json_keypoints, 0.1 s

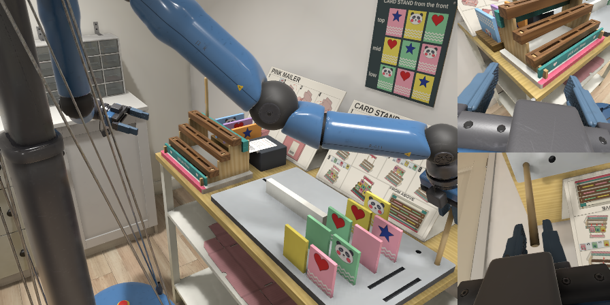R 518 -723 163, 49 -10 -87, 20 98 0, 25. L 332 312 119, 60 -76 -25, -80 -57 -19, 94. Base. Camera -318 -932 666, 59 67 -44, 75 -66 -1
{"right": {"points": [459.3, -711.5, 267.3, 513.2, -745.7, 163.2, 522.4, -701.2, 163.2]}, "left": {"points": [259.9, 403.2, 149.4, 286.0, 279.7, 107.9, 377.3, 344.2, 130.1]}, "base": [0.0, 0.0, 0.000]}

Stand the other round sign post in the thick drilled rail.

{"right": {"points": [459.5, -711.1, 268.1, 514.9, -737.1, 164.0, 520.7, -710.3, 164.0]}, "left": {"points": [259.8, 403.5, 149.3, 285.9, 280.0, 107.8, 377.2, 344.5, 130.0]}, "base": [0.0, 0.1, 0.000]}
